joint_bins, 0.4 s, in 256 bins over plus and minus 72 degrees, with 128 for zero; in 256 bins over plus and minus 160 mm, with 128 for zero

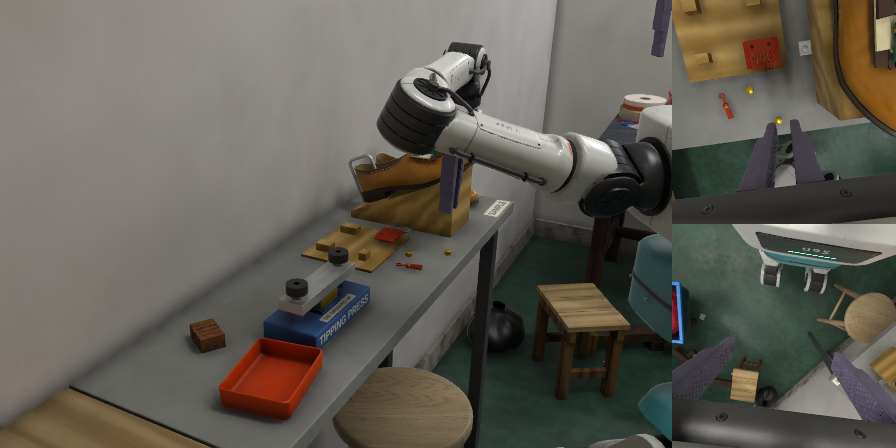R joints 162 9 -112 72 -21 108 -120, 303 -34 365, 0 0 -100, 0 100 0, 128. L joints 24 112 -6 127 -66 92 86, 296 397 97, 4 4 -100, 81 -59 1, 17. Torso joints 199. Base. Camera -880 745 570, 91 -11 -39, -12 -99 0

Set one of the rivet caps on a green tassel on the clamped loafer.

128 128 128 128 128 128 128 255 139 128 104 134 123 119 127 35 128 128 128 128
